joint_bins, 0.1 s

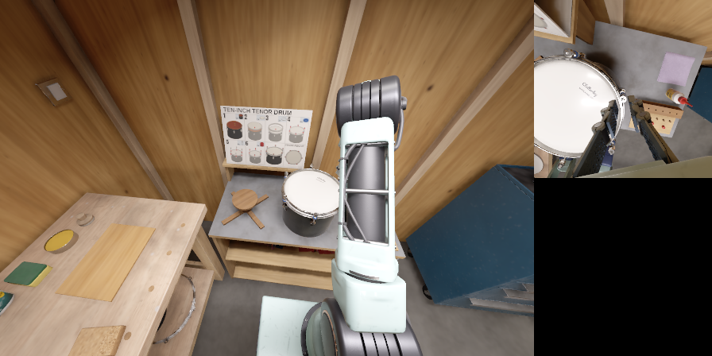R joints -5 46 -29 75 23 64 127, 612 -129 270, 0 0 -100, 44 -90 0, 23. Torso joints 431. Base. Camera 0 144 809, 70 7 -71, 11 -99 0

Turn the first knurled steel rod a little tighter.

133 123 137 131 120 126 89 42 128 128 128 128
